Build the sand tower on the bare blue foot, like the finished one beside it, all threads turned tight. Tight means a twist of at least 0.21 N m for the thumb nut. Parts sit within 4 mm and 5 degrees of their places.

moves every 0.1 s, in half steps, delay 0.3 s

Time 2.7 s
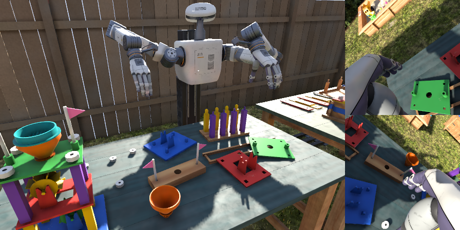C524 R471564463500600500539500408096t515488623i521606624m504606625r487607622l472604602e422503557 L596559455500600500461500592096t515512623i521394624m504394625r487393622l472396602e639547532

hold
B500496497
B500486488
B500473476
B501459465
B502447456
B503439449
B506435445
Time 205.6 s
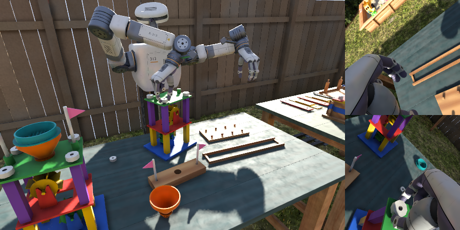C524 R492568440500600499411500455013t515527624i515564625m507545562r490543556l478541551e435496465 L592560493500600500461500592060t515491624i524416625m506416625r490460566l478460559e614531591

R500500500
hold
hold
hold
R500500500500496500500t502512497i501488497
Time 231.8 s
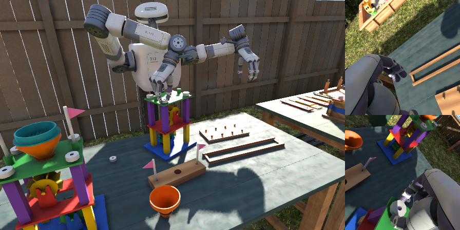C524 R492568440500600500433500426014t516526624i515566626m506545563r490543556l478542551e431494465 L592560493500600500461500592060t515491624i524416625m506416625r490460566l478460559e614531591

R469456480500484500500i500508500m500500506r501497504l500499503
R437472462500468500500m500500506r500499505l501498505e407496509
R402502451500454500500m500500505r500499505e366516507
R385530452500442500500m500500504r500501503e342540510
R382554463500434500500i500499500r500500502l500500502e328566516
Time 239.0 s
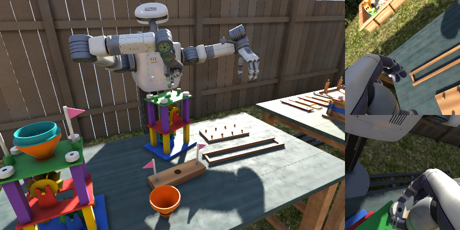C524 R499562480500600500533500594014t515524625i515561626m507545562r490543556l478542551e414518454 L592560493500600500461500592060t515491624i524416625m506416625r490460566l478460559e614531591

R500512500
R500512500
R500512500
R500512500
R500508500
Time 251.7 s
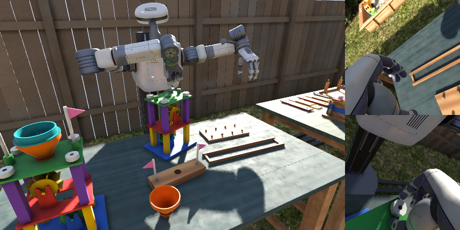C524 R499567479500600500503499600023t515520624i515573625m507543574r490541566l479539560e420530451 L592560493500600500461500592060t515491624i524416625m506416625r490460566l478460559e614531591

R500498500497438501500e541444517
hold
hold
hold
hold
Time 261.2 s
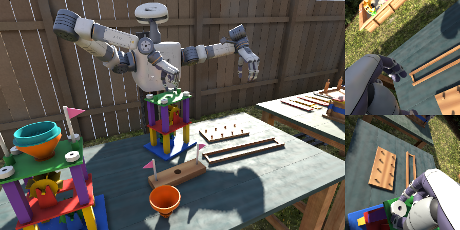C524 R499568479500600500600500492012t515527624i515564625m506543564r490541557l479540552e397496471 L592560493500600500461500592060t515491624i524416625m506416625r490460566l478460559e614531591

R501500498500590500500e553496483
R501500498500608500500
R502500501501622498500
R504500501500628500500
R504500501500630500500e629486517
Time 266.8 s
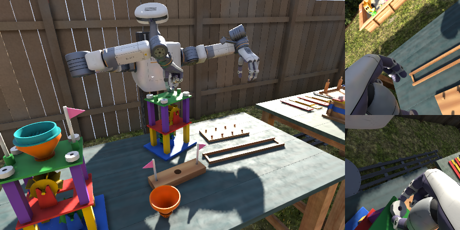C524 R499568480499600500563501577013t513526624i516565625m507543569r490540562l479540556e407532453 L592560493500600500461500592060t515491624i524416625m506416625r490460566l478460559e614531591

R500500500500598500500
R499500502498596499500
R499500502498596499500t504514496m500501498r500501498l500501498
R499500502500598500500e552422514
R500500500500604500500e578412518
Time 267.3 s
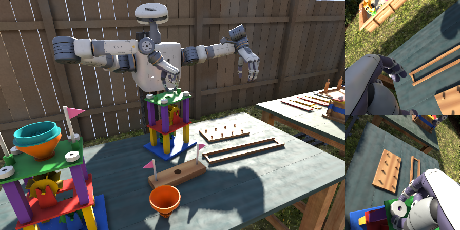C524 R499568479499600500600501499013t514526624i516565625m507543565r490541558l478541553e395518460 L592560493500600500461500592060t515491624i524416625m506416625r490460566l478460559e614532591

R502500501500612500500m500501499r499502499
R502500501499618502500e626418524
R500500500499622502500
R500500500499624502500e636438536
R500500500499624502500t505514497
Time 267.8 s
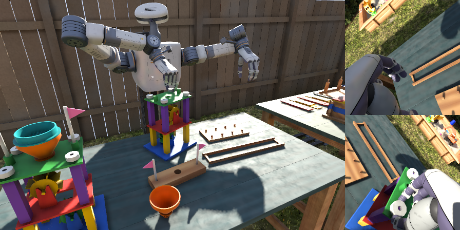C524 R499568480501600500566500425014t514526624i516565625m507544563r490542556l478542551e409500464 L592560493500600500461500592060t515491624i524416625m506416625r490460566l478460559e614531591

R499498502499598502500
R499498502499556502500
R499498502499498502500
R500498500501446503500
R499498502501414503500
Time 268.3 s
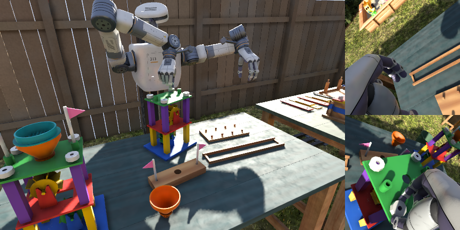C524 R500568479501600500474500403014t515526624i516565625m507545562r489543556l478542551e437488471 L593560493500600500461500592060t515491624i524416625m506416625r490460566l478460559e614531591

R500498500500408500500
R500500500500436500500t499514496i502486496
R500498500500484500500
R501500503500514500500
Rt496513497
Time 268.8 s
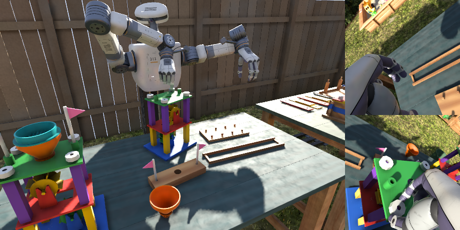C524 R499568479500600500513500401014t520526624i515565625m507545562r489543556l478542551e427492467 L592560493500600500461500592060t515491624i524416625m506416625r490460566l478460559e614531591

hold
R498498499500502500500
hold
hold
hold
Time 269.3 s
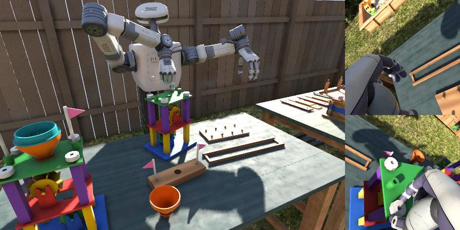C524 R500568480500600500517500401014t518526624i515565626m507545562r489543556l478542551e426492467 L593560493500600500461500592060t515491624i524416625m506416625r490460566l478460559e614531591

Rt499506499i501493499
R500496500t500499500i500501500
R500494500t500498500i500502500
R502488501t500496500i500504500
R500472500t499494500i500507500m500499503r500498502l500499502
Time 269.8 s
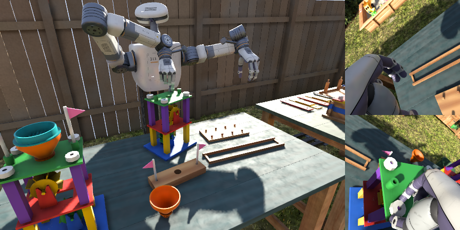C524 R499568479500600500516500401015t517525624i515566626m507545562r489543556l478542551e426492467 L592560493500600500461500592060t515491624i524416625m506416625r490460566l478460559e614531591

R500458500t498497500m500498507r500499504l501498503
R500456500i500503500m500498508r500498507l501498506
R499466502m499499507l500500504
R500482500m499501505r500500504l500500503
R500492500r500500502l500500502
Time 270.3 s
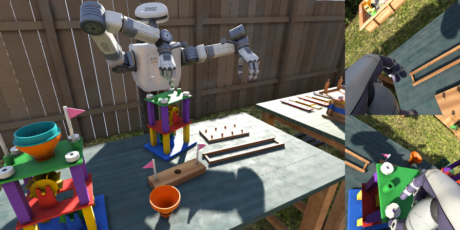C524 R500561479500600500516500401024t516520624i515574626m507543567r490542559l478540553e424491468 L592560493500600500461500592060t515491624i524416625m506416625r490460566l478460559e614531591

Rr500500502
Rm500500501r500500502
Rr500500502l501500501
Rm500500501
R500502500
R501502498l500499501
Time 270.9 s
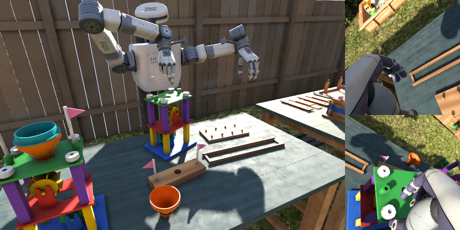C524 R499558480500600500516500401023t515520624i515574626m506543574r490541566l478540559e423489469 L592560493500600500461500592060t515491624i524416625m506416625r490460566l478460559e614531591

hold
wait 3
Rt500497501i501504501m500500505
Rt499487502i502514502m499505523
Rt500476500i505523500m498528544
Rt500473497i504525497m499552543
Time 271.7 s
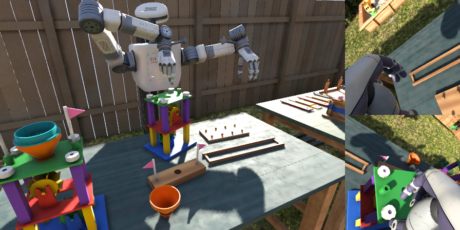C524 R500558479500600500516500401024t515520624i515574626m506543574r490541566l478539560e423490469 L592560493500600500461500592060t515491624i524416625m506416625r490460566l478460559e614531591

Rt500480497i503518496m501551526
Rt500489498i505509498m502537507
Rm502518500
hold
R498500499500498500500t500505501i501492501m500493500
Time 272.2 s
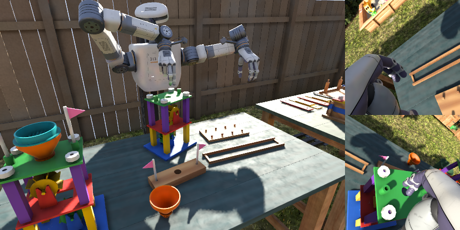C524 R500558479500600500516500401095t515489623i520604624m505594625r490541566l478539560e423490469 L592560493500600500461500592060t515491624i524416625m506416625r490460566l478460559e614531591

R498500499500482500500t500512501i500488501m500487500
R500500500500464500500t500515501i500487500m500488500
R500502500500440500500t500513500i500489500m500488500
R500504500501424498500t500512500i500488500m500488500
R498504499503408499500t500513500i500487500m500488500e407570477
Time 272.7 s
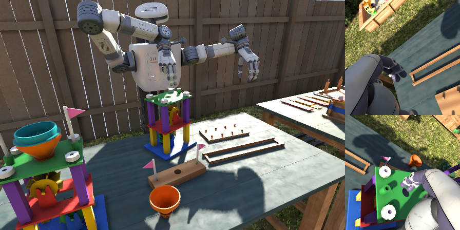C524 R499558479500600500523500403084t515496624i524596626m506596625r490541566l478539560e422490469 L593560493500600500461500592060t515491624i524416625m506416625r490460566l478460559e614531591

R498504499502400501500t500513500i500488500m500488500
R498502499500394500500t500511500i500493500m500489500
R500504500501396498500t500502500i500495500m500495500
R501502498501396498500t500502500i500496500m500497500
R501504498501396498500t500499500i500499500e486582477
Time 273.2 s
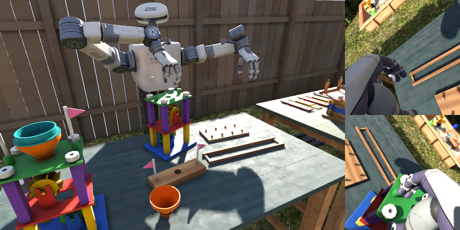C524 R499559479499600500581501441046t515516624i524577625m506578625r490541566l478539560e404504463 L592560493500600500461500592060t515491624i524416625m506416625r490460566l478460559e614531591

R501504498500396500500t500501500i500499500
R500504500500394500500t500503500i500498500m500498500
R502502501498392499500t500502500i500499500m500499500
R500504500501390498500t500504500i500498500m500498500
R500504500501390498500t500501500i500501500m500501500
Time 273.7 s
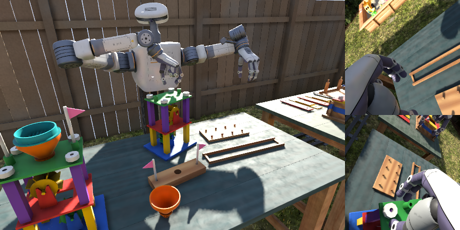C524 R499560479499600500597501524039t515519624i524573625m506573625r490541566l478539560e396523458 L592560493500600500461500592060t515491624i524416625m506416625r490460566l478460559e614531591

R500504500500390500500m500501500e589526477
R502504501498392499500i500501500
R502504501498392499500e599494491
R502504501500392500500
R501504498497392501500e594490502
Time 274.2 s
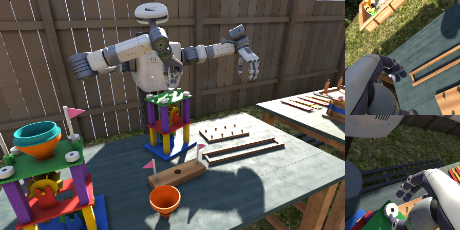C524 R499561479500600500540500592036t515521624i524572625m506572625r490541566l478539560e413534451 L592560493500600500461500592060t515491624i524416625m506416625r490460566l478460559e614531591

R500506500497400501500e579472508
R500504500497408501500e562440515
R500502500498424499500e542426519
R500502500500440500500e530442518
R500512500500464500500e517464512
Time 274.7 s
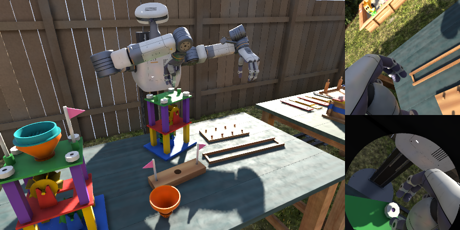C524 R499562479500600500455500589036t515521624i524572625m506573625r490541566l478539560e435533451 L593560493500600500461500592060t515491624i524416625m506416625r490460566l478460559e614531591

R500524500e506474508
R499528497e497486503
R499522497
R500514500
hold
